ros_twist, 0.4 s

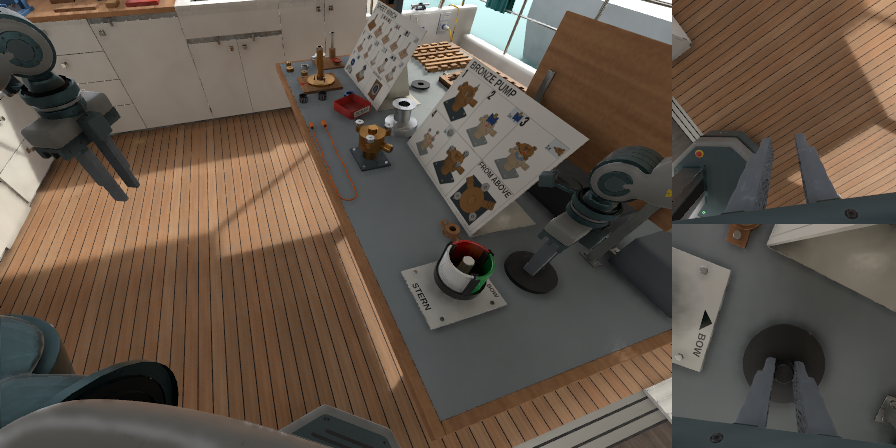R 594 -295 33, 0 0 -100, 74 -67 0, 22. L 407 556 188, 0 0 -100, 99 17 0, 29. Base. Camera 130 23 579, 62 20 -76, 31 -95 0

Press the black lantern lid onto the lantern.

right_twist: {linear: {x: -0.008, y: 0.014, z: 0.188}, angular: {x: 0.00, y: 0.00, z: 0.00}}
right_gripper: {position: 0.000}
left_twist: {linear: {x: 0.000, y: 0.000, z: 0.000}, angular: {x: 0.00, y: 0.00, z: 0.00}}
left_gripper: {position: 0.029}
cmd_vel: {linear: {x: 0.000, y: 0.000}, angular: {z: 0.000}}
